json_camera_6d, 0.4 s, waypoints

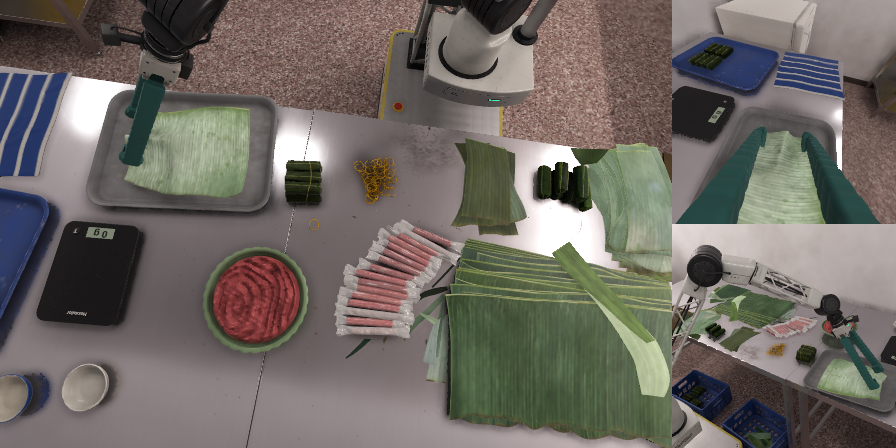R -467 -210 816, -59 28 76, -6 -95 30, 92. Camera 789, 2 -31 -95
{"arm": {"position": [-0.467, -0.210, 0.816], "rotation": [-0.804, -0.134, -0.579, -0.061, -0.950, 0.305], "gripper": 0.092}}

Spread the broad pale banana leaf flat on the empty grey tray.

{"arm": {"position": [-0.478, -0.203, 0.838], "rotation": [-0.804, -0.209, -0.557, 0.034, -0.951, 0.307], "gripper": 0.092}}
